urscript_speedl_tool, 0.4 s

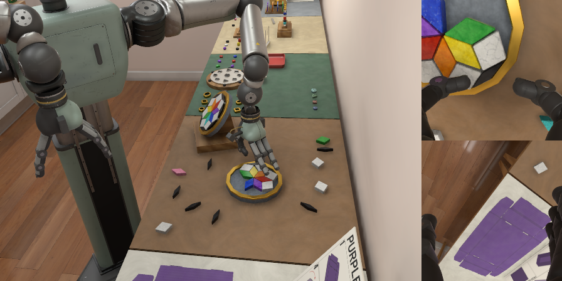R -353 522 713, 0 100 0, 87 0 50, 126, tips 0 -75 145, 23 74 147, 0 74 147, -23 74 147. L 72 802 1030, 0 100 -9, -57 7 82, 44, tips 0 32 129, 23 -100 131, 0 -30 131, -23 -96 135. Base. Camera 851, -4 57 82, 100 8 0

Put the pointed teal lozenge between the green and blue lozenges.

speedl(in_tool([0.000, 0.000, 0.000, 0.00, 0.00, 0.00]), a=5) # right
rq_move(0) # right
set_thumb([0.000, 0.000, 0.000]) # right
set_index([0.000, 0.000, 0.000]) # right
set_middle([0.000, 0.000, 0.000]) # right
set_ring([0.000, 0.000, 0.000]) # right
speedl(in_tool([-0.154, 0.167, -0.017, 0.01, 0.09, -0.06]), a=5) # left
rq_move(165) # left
set_thumb([0.000, -0.001, -0.003]) # left
set_index([0.000, 0.000, 0.000]) # left
set_middle([0.000, 0.000, 0.000]) # left
set_ring([0.000, -0.003, -0.002]) # left
set_base([0.000, 0.000, 0.000])
